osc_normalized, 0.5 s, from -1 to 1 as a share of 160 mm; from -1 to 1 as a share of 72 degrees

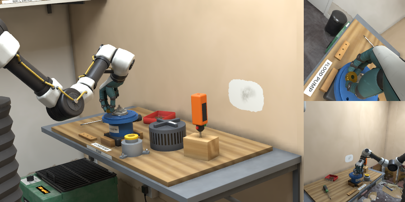R 519 -268 167, 0 0 -100, 45 89 0, 17, tips 16 31 124, 24 62 126, 6 63 126, -10 40 59, -21 39 54. Base. Camera -1112 -1277 640, 87 44 -23, 43 -90 -7

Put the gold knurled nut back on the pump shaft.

[0.275, -0.091, 0.120, 0.000, 0.000, 0.000, 0.96, 0.000, 0.000, 0.000, 0.000, 0.000, 0.000, 0.000, 0.000, 0.000, -0.006, 0.010, -0.007, -0.003, 0.006, -0.006, 0.000, 0.000, 0.000]
